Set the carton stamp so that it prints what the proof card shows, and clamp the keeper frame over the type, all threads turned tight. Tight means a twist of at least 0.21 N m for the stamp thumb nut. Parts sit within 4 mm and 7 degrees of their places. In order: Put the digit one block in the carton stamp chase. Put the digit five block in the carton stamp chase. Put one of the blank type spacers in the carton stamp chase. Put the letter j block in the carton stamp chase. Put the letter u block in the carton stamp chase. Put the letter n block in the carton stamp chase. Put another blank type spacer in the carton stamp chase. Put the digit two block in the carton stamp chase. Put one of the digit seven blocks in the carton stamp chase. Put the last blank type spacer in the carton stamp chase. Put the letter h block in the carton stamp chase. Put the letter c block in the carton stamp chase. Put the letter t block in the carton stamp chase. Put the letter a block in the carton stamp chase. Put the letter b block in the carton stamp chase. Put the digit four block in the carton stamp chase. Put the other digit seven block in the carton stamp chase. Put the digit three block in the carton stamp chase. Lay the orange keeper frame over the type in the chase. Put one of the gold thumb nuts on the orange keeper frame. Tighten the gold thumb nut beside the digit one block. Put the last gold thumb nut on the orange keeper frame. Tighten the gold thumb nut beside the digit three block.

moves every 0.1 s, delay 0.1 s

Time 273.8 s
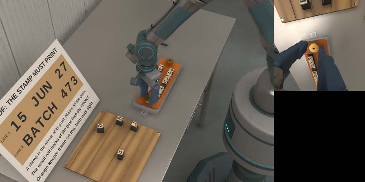C549 R508771478500600500431500572036e569634472

R498499492500443501500
R500499491500442500500
R502499491500442500500
R503499492500443501500
R505499494500443501500
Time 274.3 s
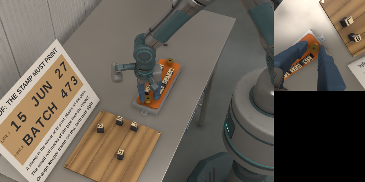C549 R507771473500600500404500472036e569634469

R507499495500443500500
R508499495500442500500
R509498496500442500500
R509498499500443500500
R508499501500443500500
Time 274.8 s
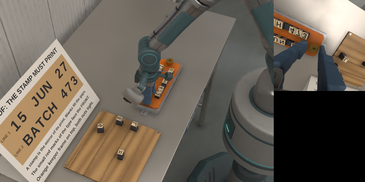C549 R510771470500600500481500402036e571633468

R509500503500443499500
R509499504500443499500
R507498506500442500500
R506499507500442500500
R504499508500443500500
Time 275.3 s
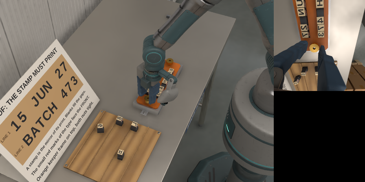C549 R514771473500600500584500446036e573631469

R502499508501445500496
R500499506501457500500
R499501503500471500500
R499505501500486500500
R500508500
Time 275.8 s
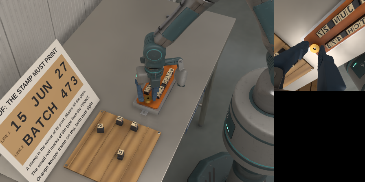C549 R515772475500600499598500520032e573632471

R501505500
R501502500500500500483
hold
hold
hold
